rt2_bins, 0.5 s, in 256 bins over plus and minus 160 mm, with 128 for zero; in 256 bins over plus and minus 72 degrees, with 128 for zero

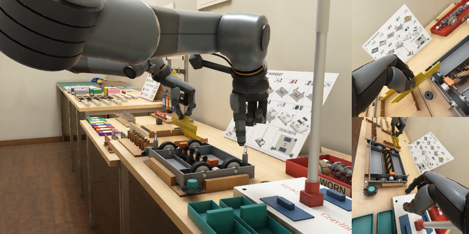R 465 -220 973, 0 -1 -100, 66 76 0, 16, tips 17 24 123, 25 68 125, 6 44 75, -13 40 66. L 500 199 953, 5 -1 -100, -100 7 -5, 0, tips 17 -38 123, 24 -54 125, 6 -52 125, -13 -42 57. Base. Camera 84 -846 1130, 34 92 -16, 94 -35 0

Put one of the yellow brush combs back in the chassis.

0 128 128 128 128 128 128 213 128 128 128 128 128 128 128 128 128 128 128 128 103 44 128 128 130 128 255 128 128 128 128 128 128 128 128 128 128 128 128 128 128 128
